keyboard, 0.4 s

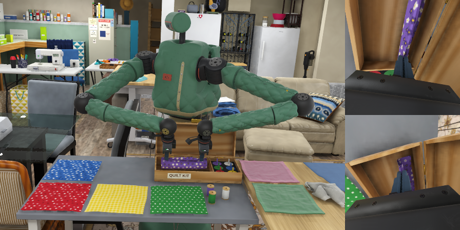R 1 742 1738, -1 94 33, -2 -33 94, 2. L 191 741 1744, -1 94 33, -2 -33 94, 2. Base. Camera 836, 1 28 96, 100 -5 0

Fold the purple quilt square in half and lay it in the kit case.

R> d1 f17 s17 k2 L> d1 f16 s17 k2 z3
